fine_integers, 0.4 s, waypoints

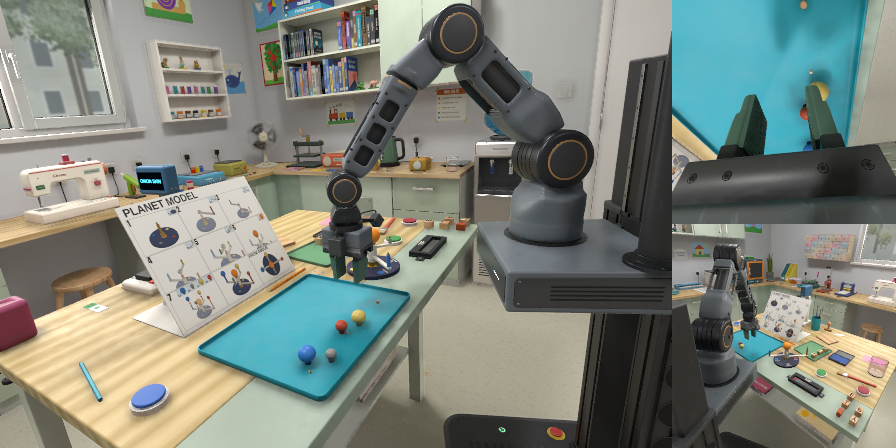R 474 94 98, 0 -1 -100, -91 41 0, 40. Base. Camera 349 844 437, 18 -94 -28, -98 -17 -8
47406,9414,9842,17053,-26340,65,4049,0,0,0

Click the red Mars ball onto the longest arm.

48220,17178,5822,17081,-26386,4,4049,-1,0,-1
